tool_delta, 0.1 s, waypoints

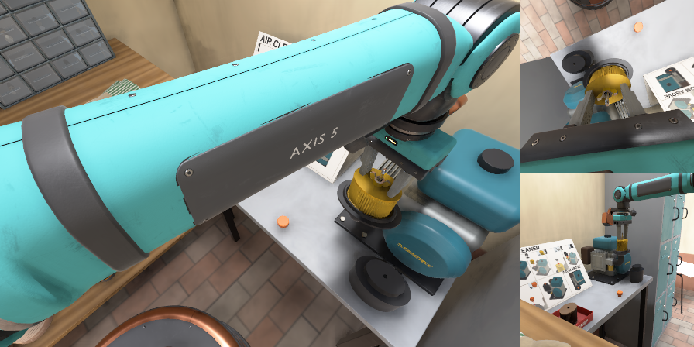R 168 364 247, 0 100 0, -58 0 81, 46. Camera 1363, -7 80 59, 100 8 0

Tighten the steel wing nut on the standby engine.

R499500500500500451500
